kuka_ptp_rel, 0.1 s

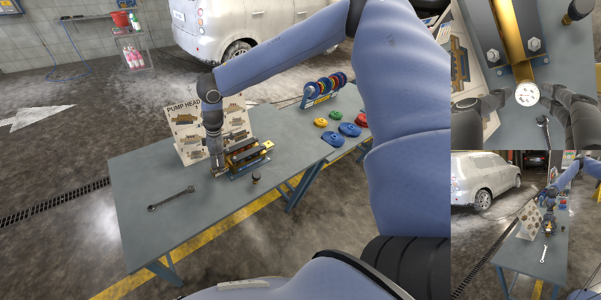R joints 109 30 -121 121 -64 4 -1, 632 -112 86, 0 0 -100, -100 4 0, 53, tips 0 -38 177, 15 37 178, -15 37 178. Torso joints 720. Base. Head -15 46. Camera 135 -26 696, 67 -18 -72, -26 -97 0

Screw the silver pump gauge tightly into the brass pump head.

PTP_REL {A1 0.84, A2 -0.43, A3 -1.07, A4 0.31, A5 1.04, A6 -0.22, A7 -10.05}
GRIP(53.1)
SET_torso({t1 -1.4})
